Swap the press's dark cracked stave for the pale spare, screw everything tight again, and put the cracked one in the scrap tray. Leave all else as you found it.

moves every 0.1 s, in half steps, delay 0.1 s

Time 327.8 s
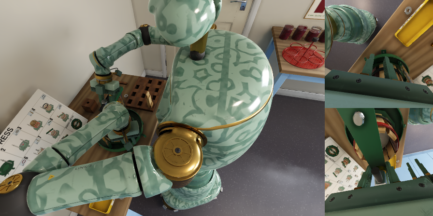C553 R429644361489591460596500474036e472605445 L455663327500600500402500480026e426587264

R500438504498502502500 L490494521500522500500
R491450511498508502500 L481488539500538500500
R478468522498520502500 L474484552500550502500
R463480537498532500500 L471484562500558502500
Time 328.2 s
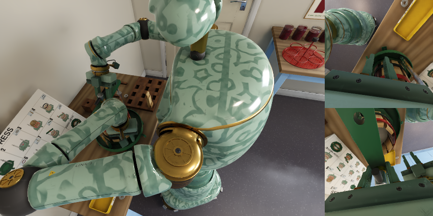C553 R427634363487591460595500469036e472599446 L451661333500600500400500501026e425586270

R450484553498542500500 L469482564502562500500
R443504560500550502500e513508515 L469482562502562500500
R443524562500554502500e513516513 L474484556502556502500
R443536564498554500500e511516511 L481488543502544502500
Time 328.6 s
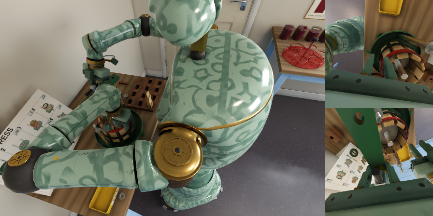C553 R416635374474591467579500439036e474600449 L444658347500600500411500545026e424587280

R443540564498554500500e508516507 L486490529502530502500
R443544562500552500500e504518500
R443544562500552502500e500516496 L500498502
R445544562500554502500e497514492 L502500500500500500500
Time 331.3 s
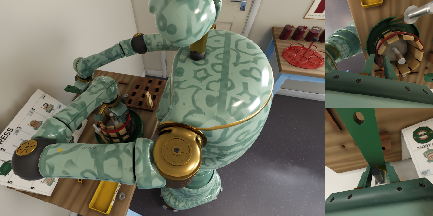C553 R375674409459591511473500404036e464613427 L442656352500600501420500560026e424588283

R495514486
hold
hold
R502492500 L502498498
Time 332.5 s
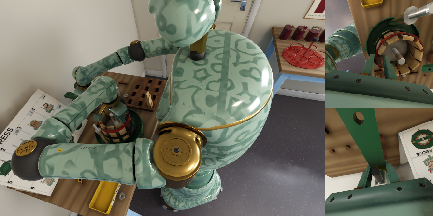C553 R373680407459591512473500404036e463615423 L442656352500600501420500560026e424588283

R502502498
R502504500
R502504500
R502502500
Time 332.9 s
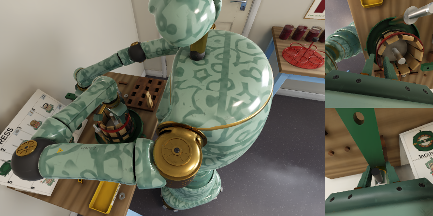C553 R373683406459591511473500404036e464616422 L442656352500600501420500560026e424588283

R502502498
R502502498
R502504500
R502502500
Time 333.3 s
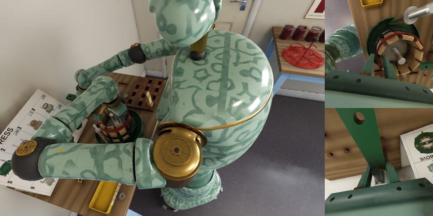C553 R373685406459591511473500404036e464617421 L442656352500600501420500560026e424588283

R502502498
R500502498
R500510498500500500520
R500506500
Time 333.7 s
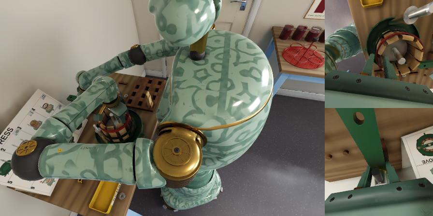C553 R373687406459591511473500404038e463618419 L442656352500600501420500560026e424587283

R504498500
hold
hold
hold
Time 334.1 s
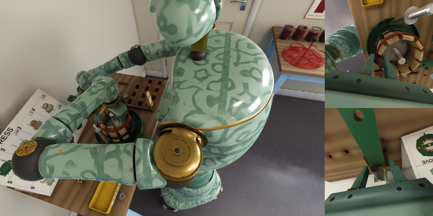C553 R373687406459591511473500404056e464618419 L442656352500600501420500560026e424588283

hold
R500500500
R502496500
R510480497
R518460495
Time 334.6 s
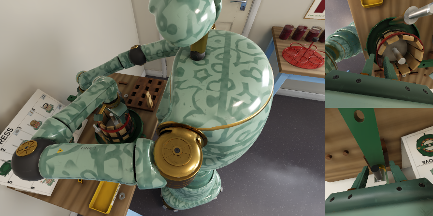C553 R374686406459591512473500404056e464618421 L442656352500600501420499560026e424588283

R527444492
R531438490500500498494
R531454484497504492500
R534472476493512481500
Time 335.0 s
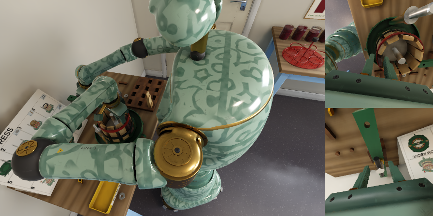C553 R380675404461592511472500404050e466615430 L442656352500600501420499560026e424588283

R549474459488520467500
R568466443481528455500
R581458434476532448500e478464470
R583452428472532446500
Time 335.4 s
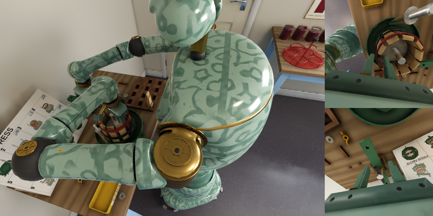C553 R394668393491600503454499411050e463609426 L442656352500600501420499560026e424587283

R581452428470532450500
R575456431471530454500
R556466448477522464500
R537476465482516477500
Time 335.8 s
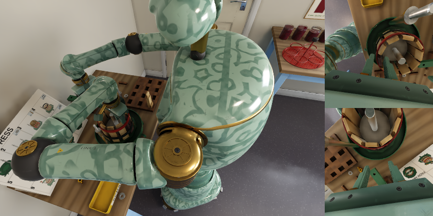C553 R409659379522596482437500423050e461605424 L442656352500600501420500560026e424588283

R519486481491508487500
hold
hold
hold
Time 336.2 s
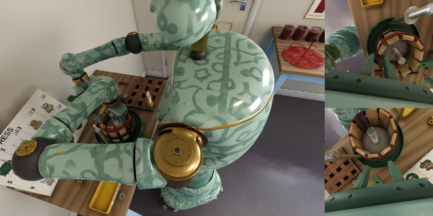C553 R411657377526594478434501425050e461605424 L442656352500600501420499560026e424587283

hold
hold
R502502500
hold
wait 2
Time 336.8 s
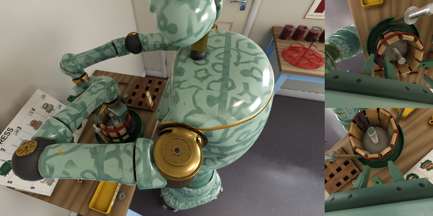C553 R411658377526594478434501425050e461605424 L442656352500600501420499560026e424587283

R506512496 L500516500
R513528493498500500500 L498534502
R511540493 L498542502
R508542495 L500542500
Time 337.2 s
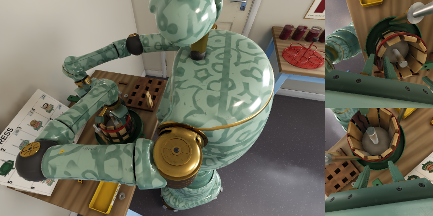C553 R413663376526594477434500425050e462609424 L442662352500600500420500560026e424592284

R506532496 L500532500
R504520496 L500520500
R504508496 L498510502
R506502494 L496502504
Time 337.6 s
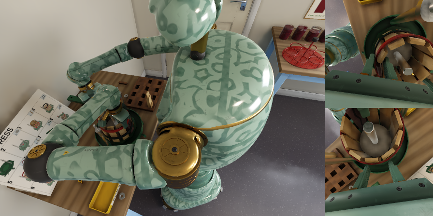C553 R414668375526594477434500425050e463611424 L441667352500600500420500560026e424596284

R508500495 L494498506
R508498495 L496498506
R506492494 L494490504
R507482492 L494480504
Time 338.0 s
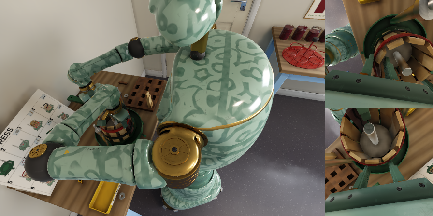C553 R414668375526594478434500425050e463611424 L441667353501600500420501561028e424595284

R507468492 L494468504
R507458492 L496458504
R507458492498500498500 L494456504
R507464492 L494462504500498502473
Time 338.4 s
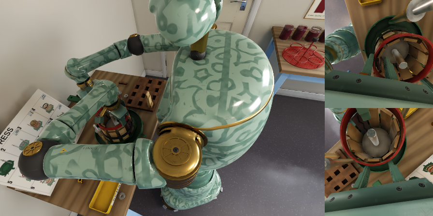C553 R414660375525594478434500425050e462607426 L441659353501600500420501561028e424590284

R507478492 L494476504
hold
R513498481
L485496507
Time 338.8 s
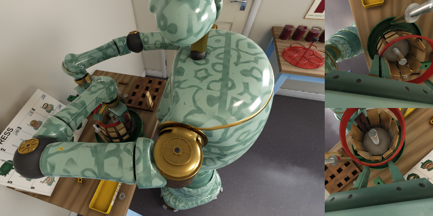C553 R413658377524595479433501425050e462605427 L442657352502600499420502561003e424588284

R513498483 L490496503
R511498485 L496496498
R507498488 L502496496
R502498494 L506498494
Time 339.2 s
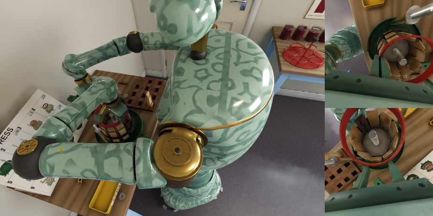C553 R413657376525594478434500425050e462605426 L443657351501600500420501560003e424587283

L504498496502500502500
R500500502
hold
hold
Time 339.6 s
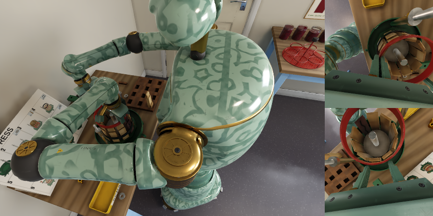C553 R413658376526594477434500425050e462605426 L443657351500600500420500560003e424587283

R483490517 L502486500
R468484530 L502474500
R476488522 L500466500
R491496507 L500458498
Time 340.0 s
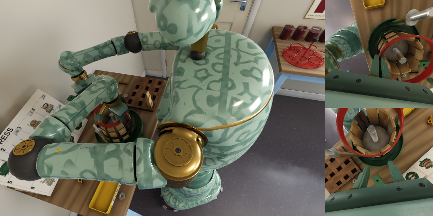C553 R409656380527594477434500425050e460603423 L443652351500600500420500560003e424584282

L502436498
L500414498
L493412489
R504498500500498500496 L484424477
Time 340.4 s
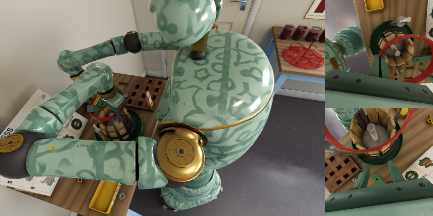C553 R409655380526594477434500425050e460603423 L443636350500600500420500560003e426572280

R508498501502488502500 L469446456
R516500503504476502500 L455470433
R528500504506458504500 L446488420e512516415
R540500503506442506500 L442496414
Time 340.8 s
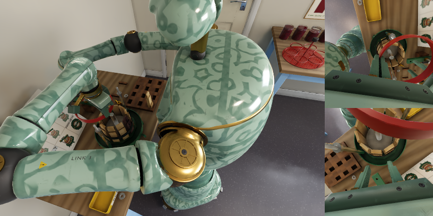C553 R412656380528595484449501414046e461603424 L434628337500600501420500560003e429570264

R544500499505432508500 L442500412
R544500495505426508500 L442502412
R543502487505424508500e506516502 L444510416
R539502481503424510500 L449522424
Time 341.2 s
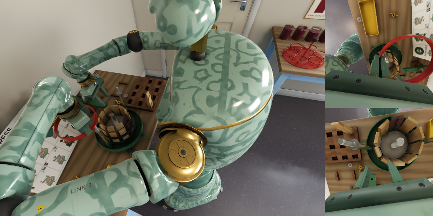C553 R421656379524597502501502400046e462606427 L421629318501600501420500560003e434576246

R538500479501424510500 L458546439
R539500481501424510500 L471570454
R540500479499426510500e510530505 L478586468
R538500477495426510500e512526507 L482596475
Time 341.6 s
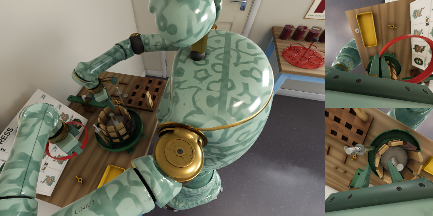C553 R429656375511599513555505417046e464610428 L414643307501600500420500560003e437585239

R536500477493426510500e511520511 L484602475
R538500475493426508500e512526507 L486602475
R540502475493426508500e514532507 L486602477
R538500475491428507500e516526507 L486600477
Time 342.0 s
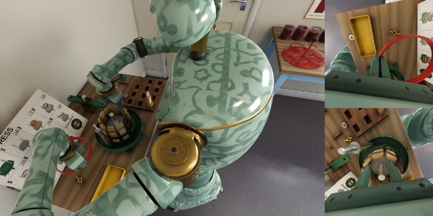C553 R437656369497599510591507459046e466616430 L410666301501600500420501560003e439597237

R538500475492430505500e516532505 L486600477
R536500475492434503500e518538499 L486600477
R528502480494450502500 L485598479
R517500487496468500500 L485588481
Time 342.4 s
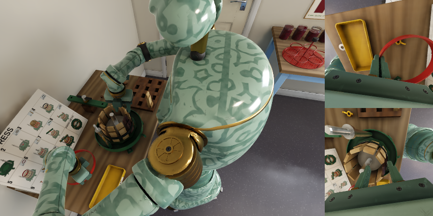C553 R444656364491600501599509505046e470623430 L407688296501600500420501560003e441607238

R510500495498484500500 L489568485
L493546491
L498534498
L500530500
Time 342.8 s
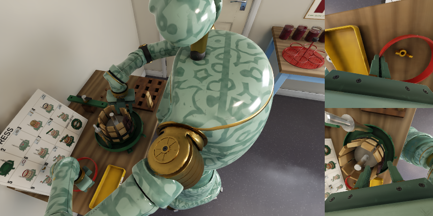C553 R446656363491600499599509512046e471624430 L405700293500600500420501560003e441613240

L500522500
L500514500500500500527
L502508502
hold
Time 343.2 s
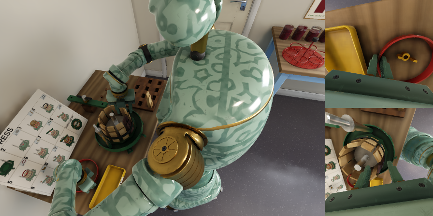C553 R446656363491600499599509512046e471624430 L405704293501600500420501560030e441615241

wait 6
L500500500
hold
hold
hold
L500490500
L500478500
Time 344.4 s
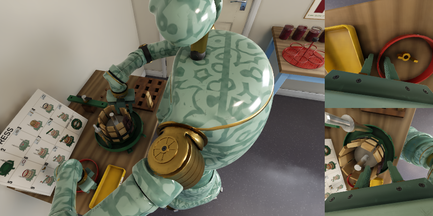C553 R446656363491600499599509511046e471624430 L405704293501600500420501560030e441615241

L500470500
L500468502500498500520
L497472510498488502500
L495476520498476502500
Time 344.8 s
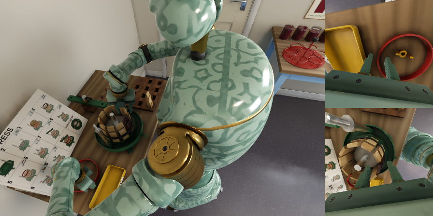C553 R446656363491600499599509511046e471624430 L404698294500600500419500559050e441612240

L492470533494458502500
L487458547492440503500
L484452557490432503500
L484450559490428501500e459470563
